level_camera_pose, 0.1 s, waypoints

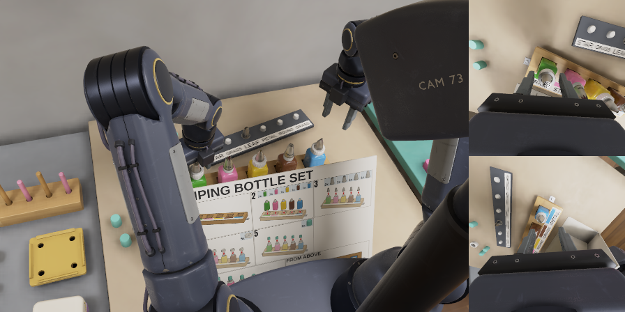R 280 719 704, 0 100 0, 73 0 -68, 47. L -46 832 625, -5 100 8, 81 0 58, 50. Base. Camera 951, 4 78 63, 100 -5 0
R570680426500600500573500432047 L488708406495600508581500558050 B500500500

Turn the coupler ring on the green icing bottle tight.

L489708406497600503565500576050 B501500500
